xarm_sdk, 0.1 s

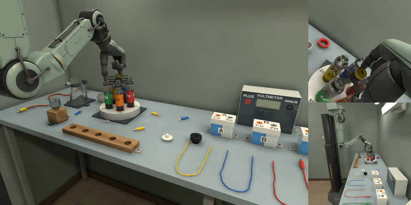R 483 75 206, 0 0 -100, 99 13 0, 56, tips 19 7 148, 19 112 149, 8 52 89, -13 49 80. Base. Camera -176 -584 427, 78 51 -37, 55 -84 -1
arm.set_servo_cartesian([483.2, 75.4, 206.0, -179.9, -0.1, 97.5])
arm.set_gripper_position(414)
arm.move_thumb(19.2, 7.0, 148.4)
arm.move_index(19.1, 112.3, 149.1)
arm.move_middle(7.7, 52.1, 89.1)
arm.move_ring(-13.3, 48.8, 80.0)
base.move(0.0, 0.0, 0.0)

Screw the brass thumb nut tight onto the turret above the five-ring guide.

arm.set_servo_cartesian([481.6, 73.8, 205.7, -179.9, 0.1, 97.1])
arm.set_gripper_position(395)
arm.move_thumb(19.2, 6.2, 149.2)
arm.move_index(18.1, 106.3, 150.1)
arm.move_middle(7.5, 52.4, 88.8)
arm.move_ring(-13.3, 48.8, 80.1)
base.move(-0.2, 0.0, 0.0)
